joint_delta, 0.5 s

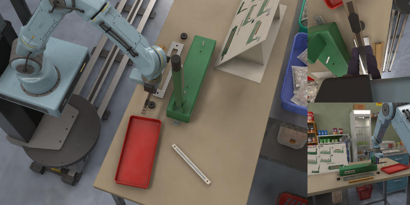R joints -22 29 -26 102 -1 62 60, 554 26 111, 1 1 -100, -100 -2 -1, 13. Torso joints 456. Base. Camera 823 -599 1329, -18 42 -89, 94 34 -3

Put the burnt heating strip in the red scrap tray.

R675546522470513484296496 B500500500
